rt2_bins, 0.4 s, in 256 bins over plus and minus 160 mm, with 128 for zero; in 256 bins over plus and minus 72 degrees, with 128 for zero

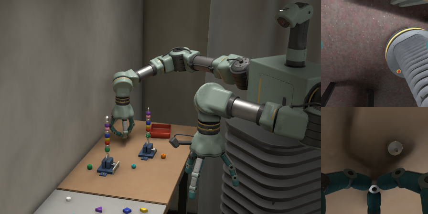R 368 -595 21, 0 0 -100, -71 70 0, 10, tips 0 -13 131, 11 6 132, -12 6 131. L 495 170 202, 0 0 -100, 0 -100 0, 142, tips 0 82 147, 71 -41 147, -71 -41 147. Base. Camera 1225 1135 844, -49 -81 -34, -86 51 2

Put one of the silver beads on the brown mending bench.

0 128 128 121 128 128 128 255 128 128 128 128 128 128 128 128 128 128 128 128 128 128 128 0 128 128 128 128 128 128 128 128 128 128 128 128
